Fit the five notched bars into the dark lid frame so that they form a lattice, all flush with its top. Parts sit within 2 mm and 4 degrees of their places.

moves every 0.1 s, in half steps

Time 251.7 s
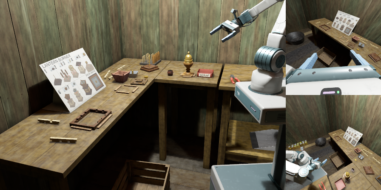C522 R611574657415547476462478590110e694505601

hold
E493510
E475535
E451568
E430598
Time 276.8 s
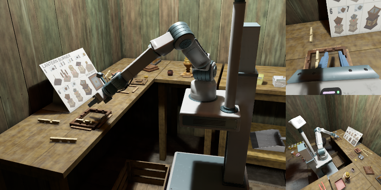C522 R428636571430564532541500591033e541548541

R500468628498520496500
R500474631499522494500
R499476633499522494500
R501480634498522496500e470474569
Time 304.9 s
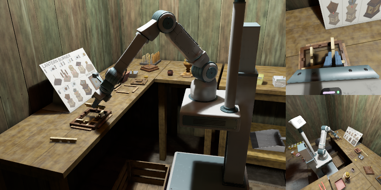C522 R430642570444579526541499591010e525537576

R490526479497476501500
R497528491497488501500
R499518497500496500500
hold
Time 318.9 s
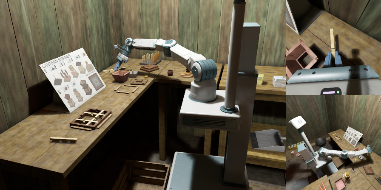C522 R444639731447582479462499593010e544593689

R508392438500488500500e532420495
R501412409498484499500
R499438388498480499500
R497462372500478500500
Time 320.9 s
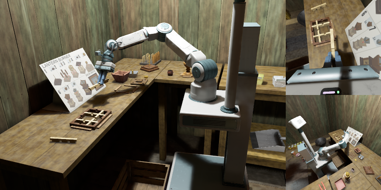C522 R434626605473582449412500547010e530566670

R476530375500484500500
R477534378500486500500
R475536381500486500500
R477540392500488500500
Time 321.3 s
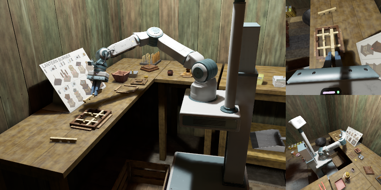C522 R429633579479582447407500537010e514570657

R478542408499490502500
R485546429
R488546450
R493542471
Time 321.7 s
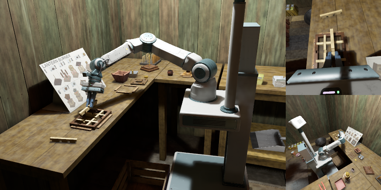C522 R425642564481581445406500533010e505577648

R496534488
R499520497
hold
hold
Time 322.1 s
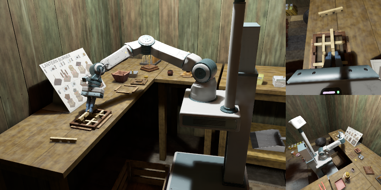C522 R425646562481581445406500533010e503579647

hold
R500500500
hold
R500504500
R501510503503502499500
R502514504
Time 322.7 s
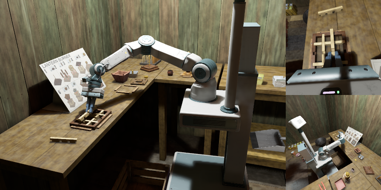C522 R425648562480582446406500533010e503579647

R502510501502500501500e499496497
R500506500e499496497
hold
hold
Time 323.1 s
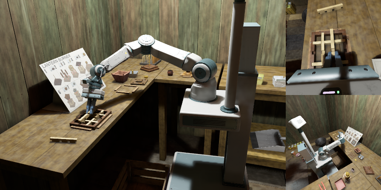C522 R425649562480582447406499533010e503578646

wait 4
R502502501
R502506501
R500512500499502502500
R500514500
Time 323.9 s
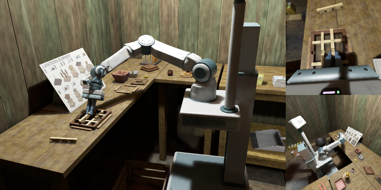C522 R425650562479581446406498534010e503579646

R500516500
R501522503
R501528503
R502536501
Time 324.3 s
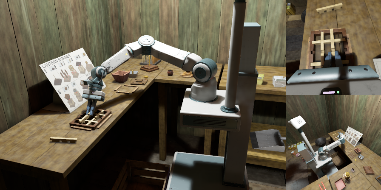C522 R425651562478581446406498534010e503580647

R502542501
R502546501
R501546503
hold
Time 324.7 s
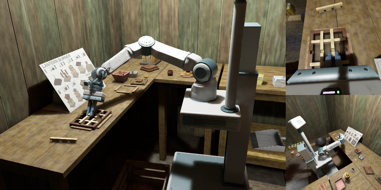C522 R425652562478580445406497534010e503581647

hold
R502534501
R502524501
R502522501
R502522501505500496500
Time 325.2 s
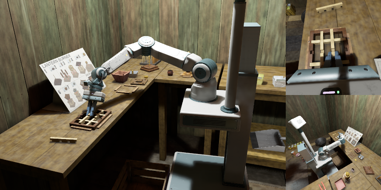C522 R425652562478580445406498534010e503581647

hold
hold
R501520503505500496516
R500516500
R497484491
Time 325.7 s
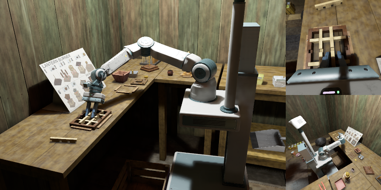C522 R425654563479582446406499534026e502581647

R497460483503500499500
R492460473508498496500
R488470465514498493500
R489484466516500494500
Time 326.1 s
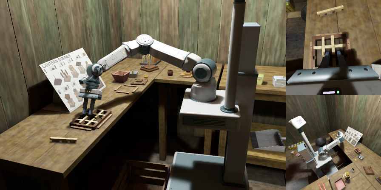C522 R423647556482586452406499533026e501577640

R491496474513500495500
R496502488
hold
hold
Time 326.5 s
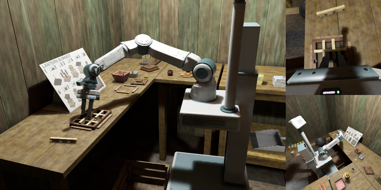C522 R422647554484588455406500533026e498575633

hold
R498502499500500500474
R500504500
R500508500
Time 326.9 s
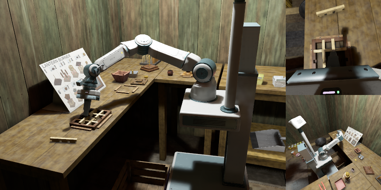C522 R422647554484588455406500533000e498576633

R500512500
R500516500
R500520500
R500528500
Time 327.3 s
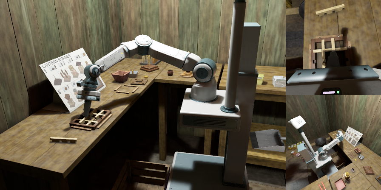C522 R422648554483588455406499534000e498576634

R500536500
R500544500
R499550502
R499558502
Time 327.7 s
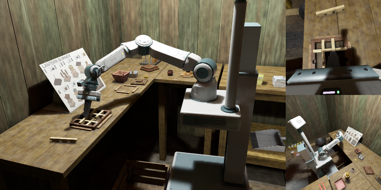C522 R422648554482587454406498533000e498577634

R499564502
R499566502
R496506499501500498510
R497506501503500499505
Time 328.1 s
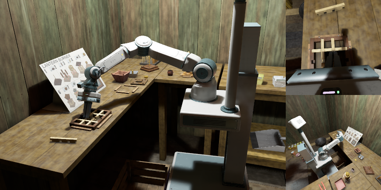C522 R422650554483587454406499533010e498578635

hold
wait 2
R500504500
R500502500
R500500500500500500533
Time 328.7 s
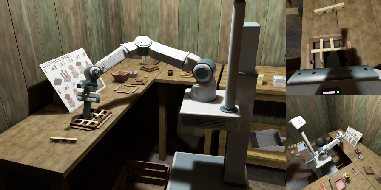C522 R422650554483587455406499533000e498578634

R500492500
R501480498
R500456493
R500442478500508500500
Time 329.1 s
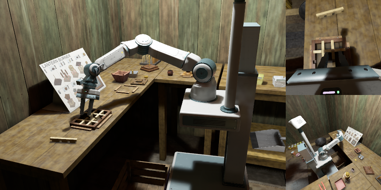C522 R421644553482587454406498534033e499576634

R498438453501530498500
R498448428501552498500
R499458412501566498500
R498470411501572498500
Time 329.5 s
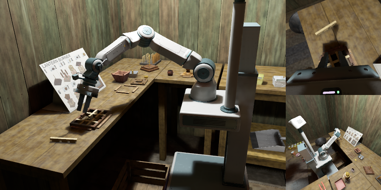C522 R421634539468587464425499566033e501561620

R496476413501574498500
R497480416501574498500
R499482417500574500500
R499486420500572500500
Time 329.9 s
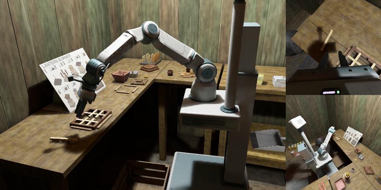C522 R420629521454588484467500595033e506552592

R497490426500566500500
R496496435501558498500
R496502446501550498500
R497510459500538500500
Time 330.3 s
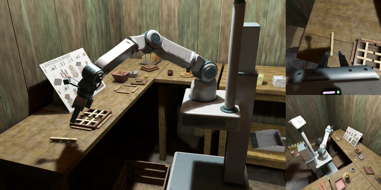C522 R419628508453588503506501600033e507559570

R492518476500524500500
R491518489502514501500
R494512498
hold
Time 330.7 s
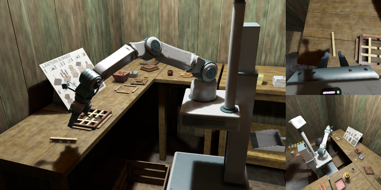C522 R418631506453588507515500599033e507566563

hold
hold
R482520502
R465538505
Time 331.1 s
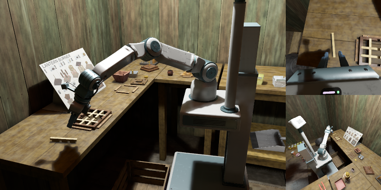C522 R416633506452588507515500599033e506567563

R453558509
R454562510499500502500
R460564509
R468562507
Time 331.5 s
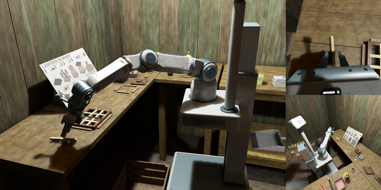C522 R407646508452588507515500599033e502580560

R482548502
R492534502
R497518501
hold
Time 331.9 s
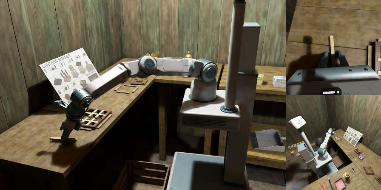C522 R405653508452587507515500599033e500587559

hold
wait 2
R503498499
R504498498
R504500498498500499500
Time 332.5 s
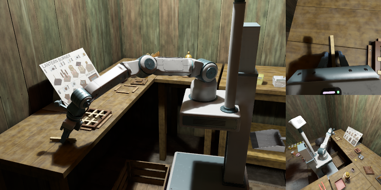C522 R406652508452587507515500599033e500587559

R501500498
hold
hold
R500500500500500500467
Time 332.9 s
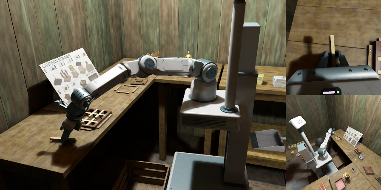C522 R406652508452588506515501599033e500587559

hold
hold
hold
hold
hold
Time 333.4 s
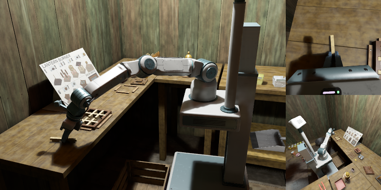C522 R406652508452588506515501599010e500587559

R507478507
R514456519
R521442548500504500500e511410541
R529450575501508498500e515396559
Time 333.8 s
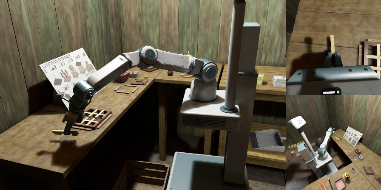C522 R409644514452588507517501599010e501577564

R539462602501512498500e521390572
R549474613501512498500
R551488617503512499500
R549496616503512499500
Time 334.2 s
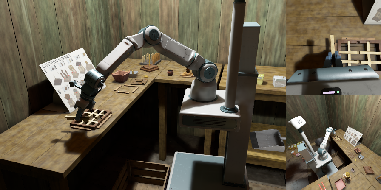C522 R418640537453587512525500597010e507555579

R546504606501512498500
R541508593501512498500
R533518576501510498500
R524526557501508498500
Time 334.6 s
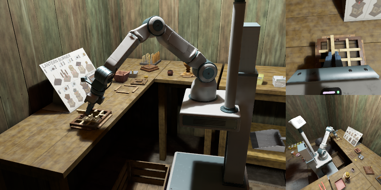C522 R426643555455588516532500595010e513545588

R515532535
R507530514500502500500
R502520504
hold
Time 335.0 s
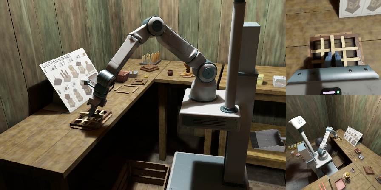C522 R428648558455588516534500594010e513545588

hold
hold
R498500499502500501500
R498502499
hold
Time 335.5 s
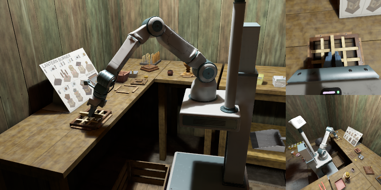C522 R427648558455587517534499594010e512545588

hold
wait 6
R501502498500498500500
R501506498
R500512500
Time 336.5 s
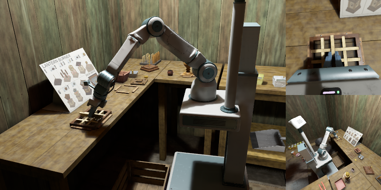C522 R427648558454587517533499595010e512545588

R500514500
R500516500
R500522500
R501528503
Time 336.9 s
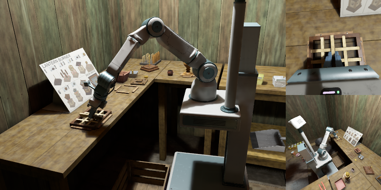C522 R427649558454587516533500595010e512546587

R501534503
R501534503
R501538503
R501544503
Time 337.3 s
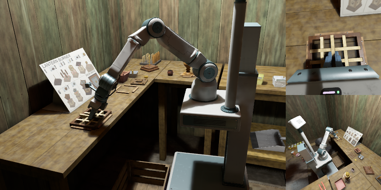C522 R427651558452586517533500595010e512546586

hold
R501542503
R499524502
R502506501
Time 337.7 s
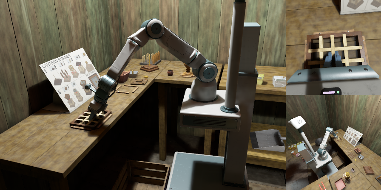C522 R427653558453587517533499594010e511547586

R502504501
hold
hold
R500502500499500497523
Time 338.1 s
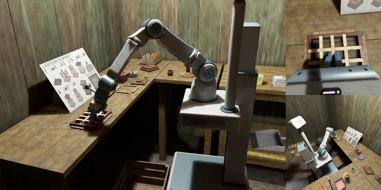C522 R427653558453587517533499595010e511547586

R500498500
R500476500
R504450501
R514426497
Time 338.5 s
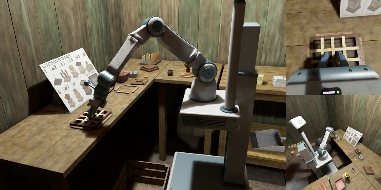C522 R428647558454587517533499595033e512545588

R524416492
R535412488
R541420487497500501500
R539432485
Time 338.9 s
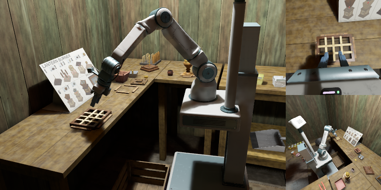C522 R435629555454587515533501595033e522535591

R531444490
R520456492
R511466498
R504482501500498500500
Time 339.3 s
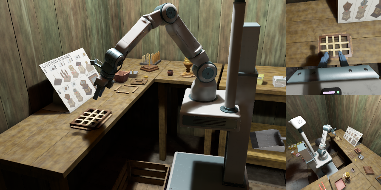C522 R439621554454587515532501595033e528530592

hold
R500500500
hold
hold
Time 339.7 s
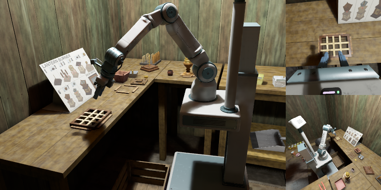C522 R439620554454587515532501595033e529530592

hold
hold
hold
hold
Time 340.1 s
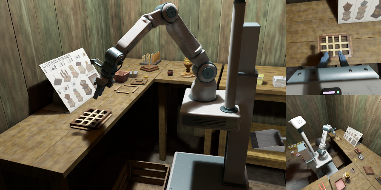C522 R439621554454587515532501595033e529530592

done
